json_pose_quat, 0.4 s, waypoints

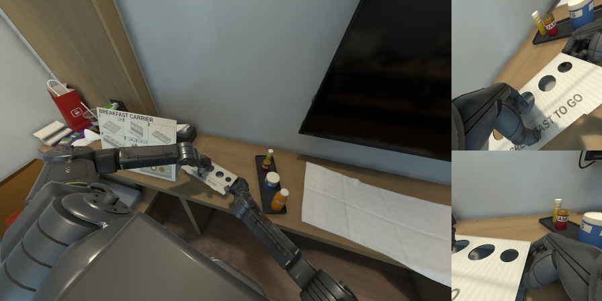R 457 186 12, 16 67 -73, 98 -22 2, 16, tips 17 20 104, 15 60 105, 5 37 61, -8 34 54, -18 33 49. L 428 324 55, -15 2 -99, -98 9 15, 29, tips 11 -10 104, 12 -66 105, 5 -36 62, -8 -34 55, -18 -33 50. Base. Camera 117 38 658, 59 32 -74, 48 -88 0
{"right": {"position": [0.457, 0.186, 0.012], "rotation": [0.224, -0.723, -0.585, -0.292], "gripper": 0.016, "thumb": [0.017, 0.020, 0.104], "index": [0.015, 0.060, 0.105], "middle": [0.005, 0.037, 0.061], "ring": [-0.008, 0.034, 0.054], "little": [-0.018, 0.033, 0.049]}, "left": {"position": [0.428, 0.324, 0.055], "rotation": [0.051, 0.673, -0.736, -0.058], "gripper": 0.029, "thumb": [0.011, -0.010, 0.104], "index": [0.012, -0.066, 0.105], "middle": [0.005, -0.036, 0.062], "ring": [-0.008, -0.034, 0.055], "little": [-0.018, -0.033, 0.050]}, "base": [0.000, 0.000, 0.000]}

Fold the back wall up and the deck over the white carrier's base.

{"right": {"position": [0.457, 0.186, -0.002], "rotation": [0.225, -0.728, -0.584, -0.280], "thumb": [0.012, 0.020, 0.104], "index": [0.012, 0.060, 0.105], "ring": [-0.009, 0.034, 0.055], "little": [-0.017, 0.033, 0.049]}, "left": {"position": [0.424, 0.326, 0.043], "rotation": [0.085, 0.670, -0.732, -0.095], "gripper": 0.023, "thumb": [0.012, -0.016, 0.104], "middle": [0.005, -0.037, 0.062], "ring": [-0.008, -0.034, 0.056]}}
